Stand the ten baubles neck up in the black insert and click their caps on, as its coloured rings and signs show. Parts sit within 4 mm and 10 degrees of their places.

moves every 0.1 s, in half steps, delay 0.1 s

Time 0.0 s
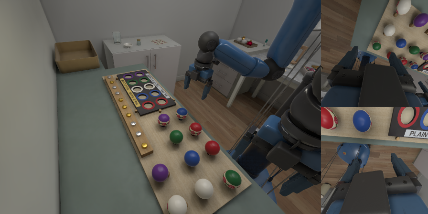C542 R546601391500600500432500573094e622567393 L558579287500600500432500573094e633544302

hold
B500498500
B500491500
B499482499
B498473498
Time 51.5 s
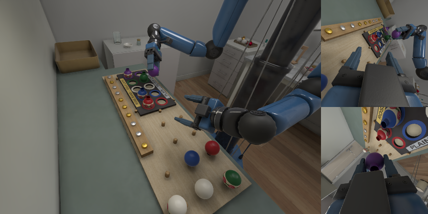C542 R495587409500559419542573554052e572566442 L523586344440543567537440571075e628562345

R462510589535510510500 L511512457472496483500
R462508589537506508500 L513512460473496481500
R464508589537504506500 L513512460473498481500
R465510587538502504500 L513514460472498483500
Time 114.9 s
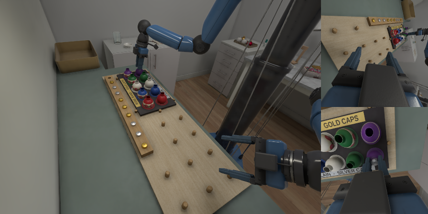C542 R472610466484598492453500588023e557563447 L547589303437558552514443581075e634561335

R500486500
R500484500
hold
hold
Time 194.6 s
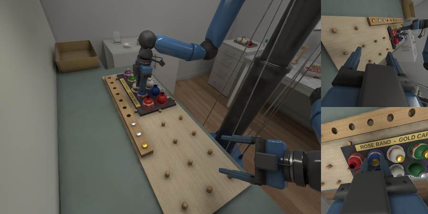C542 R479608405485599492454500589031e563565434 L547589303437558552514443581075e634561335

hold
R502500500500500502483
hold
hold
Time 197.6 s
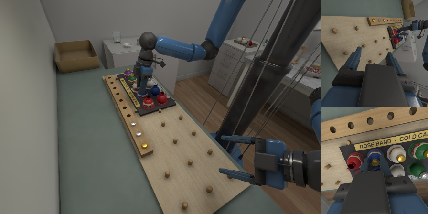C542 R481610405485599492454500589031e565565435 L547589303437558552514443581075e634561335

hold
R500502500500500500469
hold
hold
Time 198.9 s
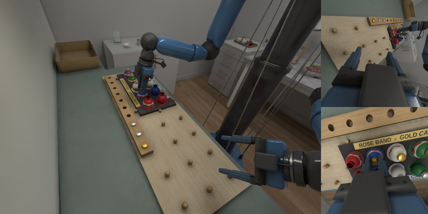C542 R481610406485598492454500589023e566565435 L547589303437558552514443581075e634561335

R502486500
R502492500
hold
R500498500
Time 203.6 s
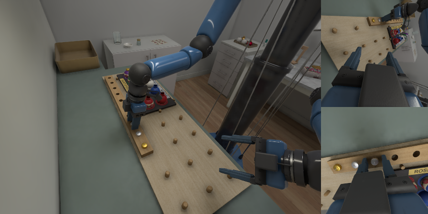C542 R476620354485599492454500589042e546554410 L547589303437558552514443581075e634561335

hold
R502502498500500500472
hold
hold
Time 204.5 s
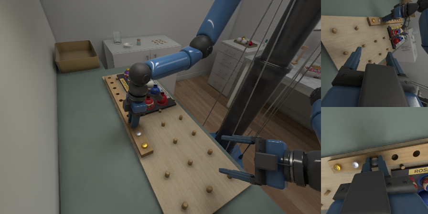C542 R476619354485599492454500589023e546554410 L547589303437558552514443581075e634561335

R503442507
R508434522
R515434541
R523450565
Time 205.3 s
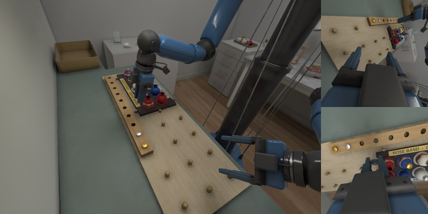C542 R483599373485598492454500589023e556561422 L547589303437558552514443581075e634561335

R536502598
R536502596
R535502591
R530502582
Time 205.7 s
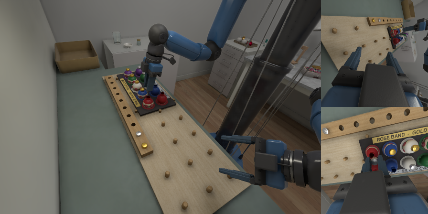C542 R491599395485598492454500589023e568566433 L547589303437558552514443581075e634561335

R526504572
R520506558
R517508544
R511510528
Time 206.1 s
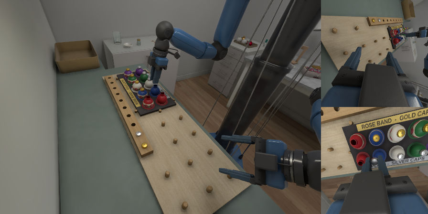C542 R497600411485598492454500589023e578567439 L547589303437558552514443581075e634561335

R504508515
R501506506
hold
hold
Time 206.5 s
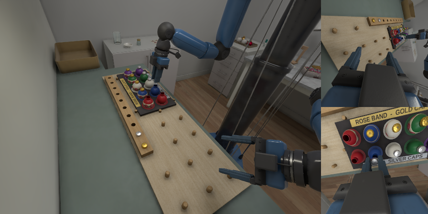C542 R499601415485599492454500589023e581567440 L547589303437558552514443581075e634561335

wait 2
R500504500
R498510500
R498512500
R500510500
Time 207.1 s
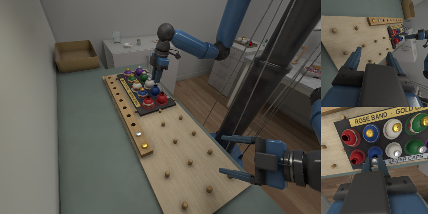C542 R499603415485599492454500589023e582567440 L547589303437558552514443581075e634561335

R502512500
R502516500
R500518500
R500518500
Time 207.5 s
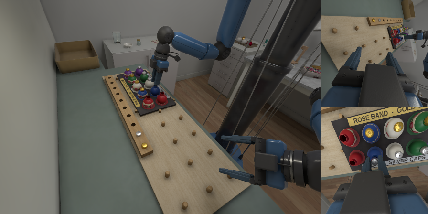C542 R499606415485599492454500589023e582567440 L547589303437558552514443581075e634561335

R500516500
R500512500
R500506500
hold
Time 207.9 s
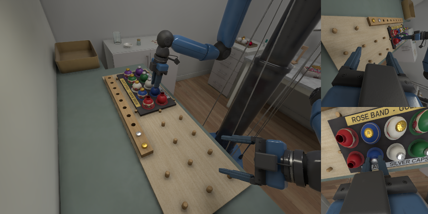C542 R498609415485599492454500589023e583567440 L547589303437558552514443581075e634561335

hold
R500502500
R500504500500500500510
R500504500500500500508
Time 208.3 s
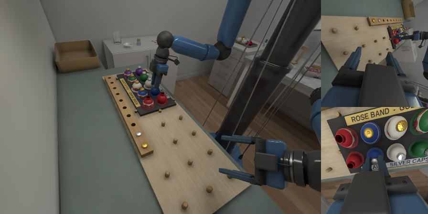C542 R498610415485599492454500589023e583567440 L547589303437558552514443581075e634561335

hold
hold
hold
hold
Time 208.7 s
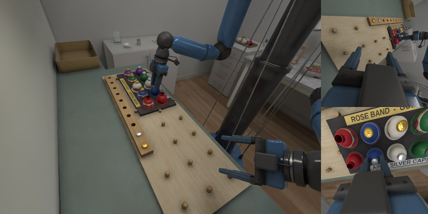C542 R498610415485599492454500589031e583567440 L547589303437558552514443581075e634561335

R500496500
R492486497
R483480491
R487486494
hold
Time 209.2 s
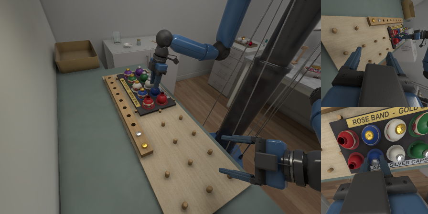C542 R497608414485598492454500589031e581567440 L547589303437558552514443581075e634561335

hold
R500500500500500500483
hold
hold
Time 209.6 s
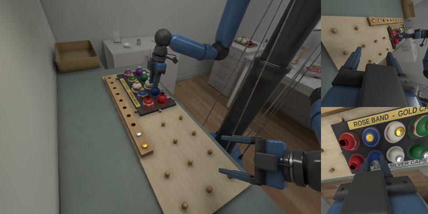C542 R496608414485599492454500589031e580567440 L547589303437558552514443581075e634561335

hold
hold
hold
R502500500
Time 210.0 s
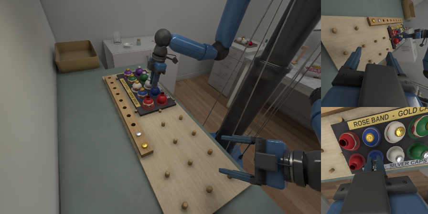C542 R496608414485599492454500589014e580567440 L547589303437558552514443581075e634561335

R502506500
R500512500
R500516500
R502522500
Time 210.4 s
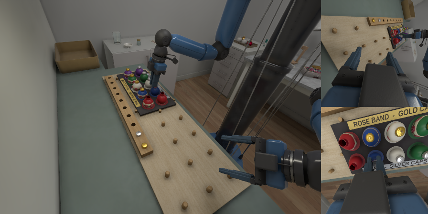C542 R496608413484598492454500589014e580567440 L547589303437558552514443581075e634561335

R502526502
R502528502
hold
R500526500
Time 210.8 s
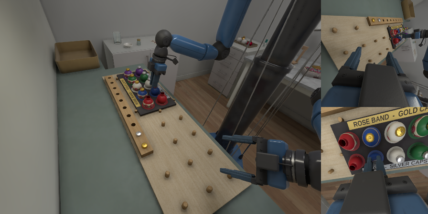C542 R496608413484598492454499589014e580567440 L548588303437558552514443581075e634561335

R500518500
R502508502
R502500502
R500496500498500500517
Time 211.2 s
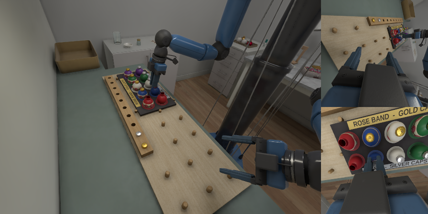C542 R496608414485599492454500589014e580567440 L547589303437558552514443581075e634561335

R500496500
hold
hold
hold
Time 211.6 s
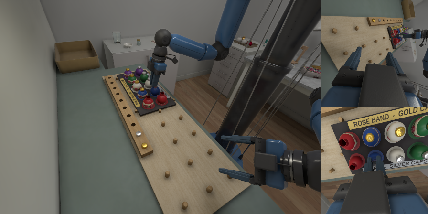C542 R496608414485598492454500589015e580567440 L547589303437558552514443581075e634561335

hold
R502502500
R510510504
R517516509
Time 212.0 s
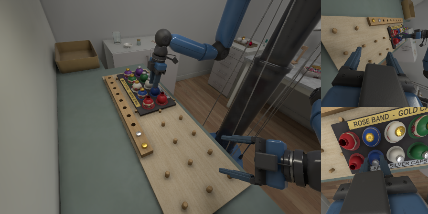C542 R496608414485598492454500589031e581567440 L547589303437558552514443581075e634561335

R513512506
R504504503
hold
hold
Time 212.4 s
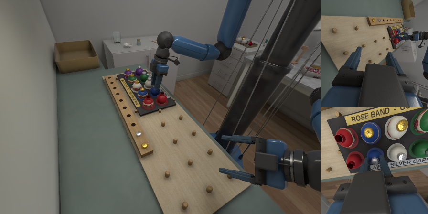C542 R499610415485598492454500589031e583567440 L547589303437558552514443581075e634561335

R500500500502500500469
hold
hold
hold
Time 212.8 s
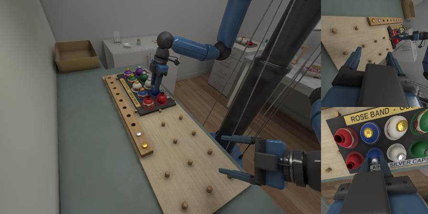C542 R498610415485599492454500589030e583567440 L547589303437558552514443581075e634561335

R500500500
hold
hold
R500496500
R500492500
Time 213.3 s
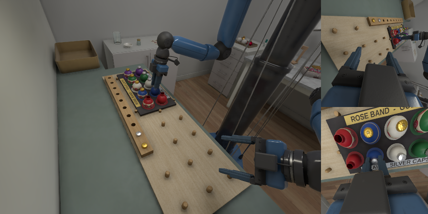C542 R498610415485599492454500589023e583567440 L547589303437558552514443581075e634561335

R500488500
R500486500
R500490500
hold
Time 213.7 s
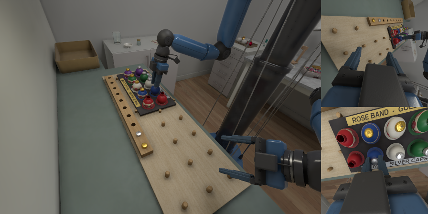C542 R498608415485599492454500589023e583567440 L547589303437558552514443581075e634561335

hold
R502510500
R502518500
R502514500
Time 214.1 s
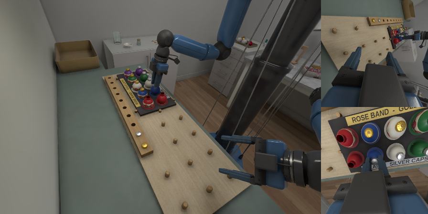C542 R499609415485599492454500589023e583567440 L547589303437558552514443581075e634561335

R500506500498500500519
hold
hold
hold
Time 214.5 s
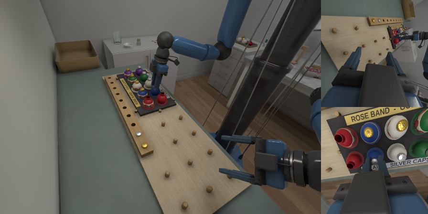C542 R499610415485598492454500589024e583567440 L547589303437558552514443581075e634561335

hold
hold
R502498500
R502486500
R500474498
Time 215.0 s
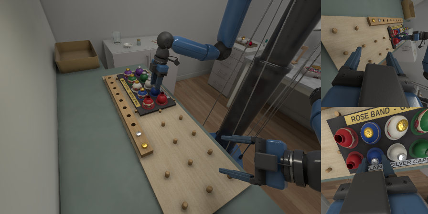C542 R499610415485598492454500589042e584567440 L547589303437558552514443581075e634561335

R495466483
R490464462
R487474435
R482488414
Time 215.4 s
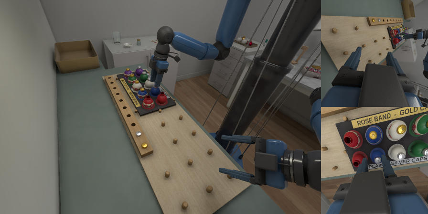C542 R498604411485598492454500589042e580567439 L547589303437558552514443581075e634561335

R480496403
R479500401
R481500401500498500500
R481500401
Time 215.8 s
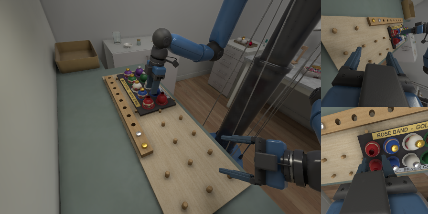C542 R493602390485599492454500589042e569566433 L547589303437558552514443581075e634561335

R479500401
R479500399
R481502399
R481504401
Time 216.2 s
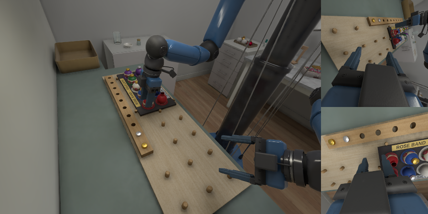C542 R489603368485599492453500588042e558562421 L547589303437558552514443581075e634561335

R479510407
R482520416
R487534437
R493542460
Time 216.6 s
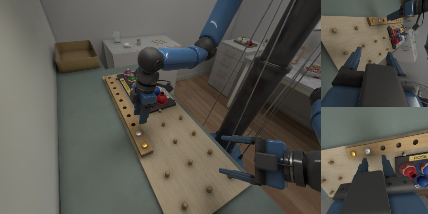C542 R485605347485599492453500588042e550555408 L547589303437558552514443581075e634561335

R497538481
R499526496
R500514502
hold
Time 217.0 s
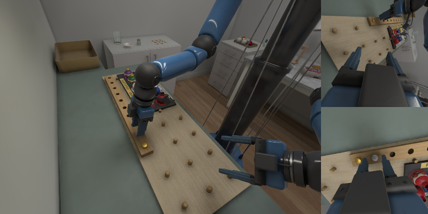C542 R484613341485599492453500588042e547552404 L547589303437558552514443581075e634561335

hold
hold
R498514500
R498528500
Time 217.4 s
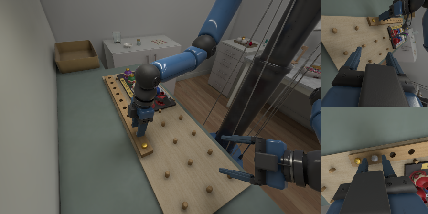C542 R483614341485598492453500588042e547552404 L547589303437558552514443581075e634561335

R498528500
R500522500
hold
R500502500
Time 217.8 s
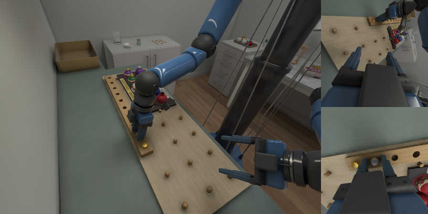C542 R483620341485599492453500588042e547551403 L547589303437558552514443581075e634561335

R500502500500500500460
R500502500500500500460
R500502500500500500460
hold
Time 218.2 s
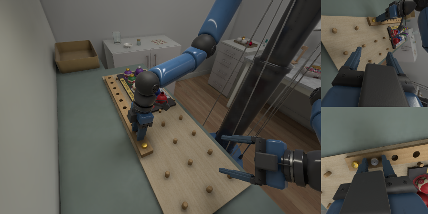C542 R483620341485598492453500588039e546551403 L547589303437558552514443581075e634561335

R500502500500500500468
hold
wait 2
R500490500
R500474500
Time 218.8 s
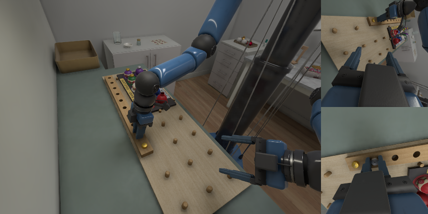C542 R483620341485598492453500588023e547551403 L547589303437558552514443581075e634561335

R500456502
R503446507
R509436520
R516434535
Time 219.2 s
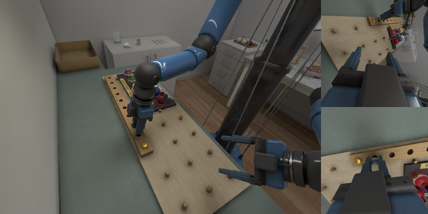C542 R483611341485598492453500588023e547552404 L547589303437558552514443581075e634561335

R526448559
R533466579
R537482590
R539494594
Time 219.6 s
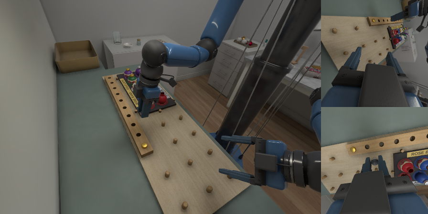C542 R489600353484598491453500588023e554558413 L547589303437558552514443581075e634561335

R541502594
R541502594
R539502592
R538502588
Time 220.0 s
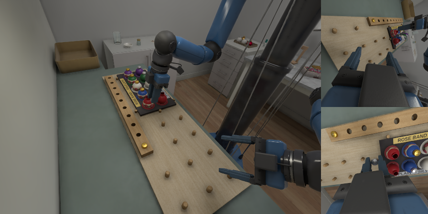C542 R497599374484598491453500588023e566564427 L547589303437558552514443581075e634561335

R533502577
R529504566
R523506553
R517508542
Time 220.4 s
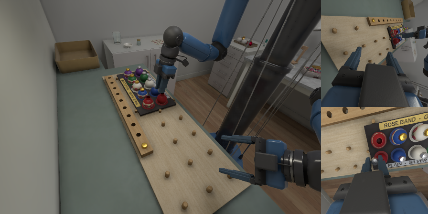C542 R505599391485598492453500588023e577567437 L547589303437558552514443581075e634561335

R510510526
R506510513
R503506507
hold
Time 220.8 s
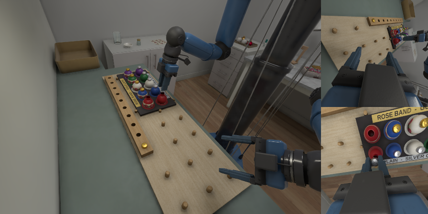C542 R508601397485598492453500588023e583567441 L547589303437558552514443581075e634561335

hold
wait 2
R500504500
R498510500
R500512500
